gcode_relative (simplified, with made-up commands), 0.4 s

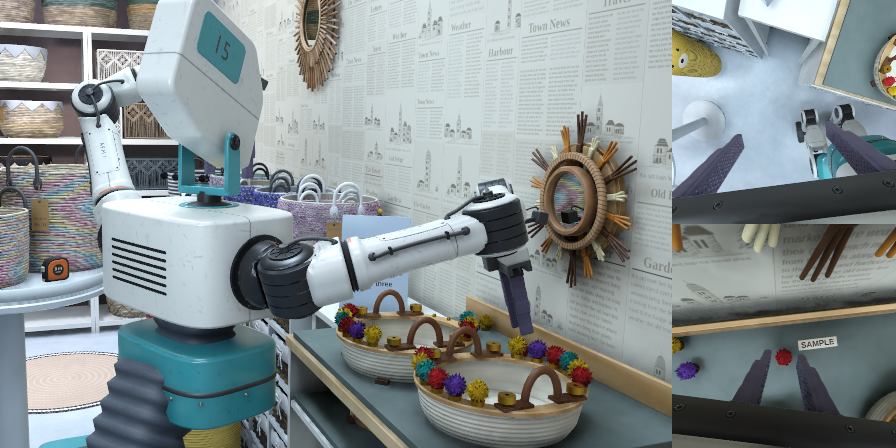R 587 -303 886, 20 -16 -97, -63 -78 0, 40. L 327 296 1156, 0 0 -100, 0 -100 0, 128. Base. Camera -646 -1027 1274, 70 70 -14, 71 -70 2

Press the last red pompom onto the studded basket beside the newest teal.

T1 G91 G1 X-0.3 Y-1.3 Z-28.2
